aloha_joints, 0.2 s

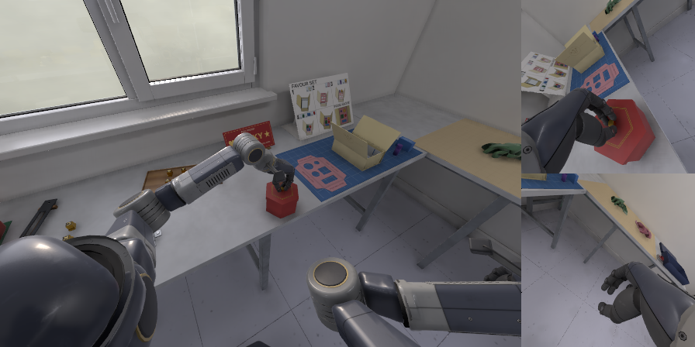R joints -36 59 78 119 -42 -83 -39, 441 -364 125, 2 -3 -100, 85 -53 4, 21, tips 15 29 124, 24 64 126, 7 65 126, -10 40 66, -22 39 59. L joints 43 64 -70 86 60 -67 2, 584 157 102, 2 -1 -100, -85 53 -3, 6, tips 15 -35 124, 24 -56 126, 6 -55 126, -10 -42 57, -22 -41 53. Torso joints 497. Base. Camera 112 34 605, 68 30 -67, 40 -92 0
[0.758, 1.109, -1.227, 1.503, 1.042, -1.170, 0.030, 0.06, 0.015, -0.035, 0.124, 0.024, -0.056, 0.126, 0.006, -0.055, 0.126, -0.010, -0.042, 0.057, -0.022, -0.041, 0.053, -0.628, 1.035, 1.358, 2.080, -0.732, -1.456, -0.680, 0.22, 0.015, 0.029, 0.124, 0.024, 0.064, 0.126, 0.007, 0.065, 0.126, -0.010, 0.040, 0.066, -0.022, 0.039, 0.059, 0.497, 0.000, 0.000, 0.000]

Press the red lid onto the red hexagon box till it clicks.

[0.759, 1.118, -1.218, 1.514, 1.046, -1.178, 0.036, 0.00, 0.015, -0.042, 0.122, 0.023, -0.052, 0.124, 0.006, -0.052, 0.124, -0.010, -0.041, 0.057, -0.021, -0.040, 0.053, -0.628, 1.035, 1.359, 2.084, -0.730, -1.458, -0.683, 0.22, 0.014, 0.029, 0.124, 0.024, 0.065, 0.126, 0.007, 0.065, 0.126, -0.010, 0.040, 0.066, -0.021, 0.039, 0.059, 0.497, 0.000, 0.000, 0.001]
